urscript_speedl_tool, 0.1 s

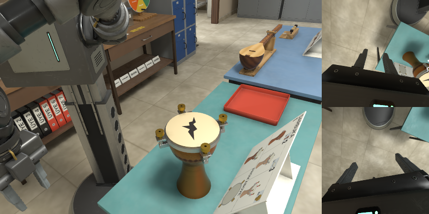R -614 236 518, 0 100 0, 100 0 -9, 110. L -296 376 277, 0 100 0, 49 0 87, 44. Base. Camera 780, -6 57 82, 100 10 0

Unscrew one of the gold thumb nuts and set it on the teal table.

speedl(in_tool([0.004, 0.000, 0.001, 0.00, 0.00, 0.00]), a=5) # right
rq_move(0) # right
speedl(in_tool([0.000, 0.000, 0.000, 0.00, 0.00, 0.00]), a=5) # left
rq_move(152) # left
set_base([-0.167, 0.000, 0.01])
